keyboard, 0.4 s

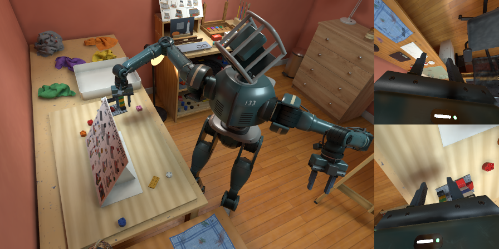R -291 899 1029, -1 100 -8, -94 -4 -33, 50. L 542 753 457, -11 88 -46, 97 0 -23, 50. Base. Camera 1037, 5 71 71, 100 -7 0

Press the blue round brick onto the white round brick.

R> d37 f11 s85 k3 e8 j1
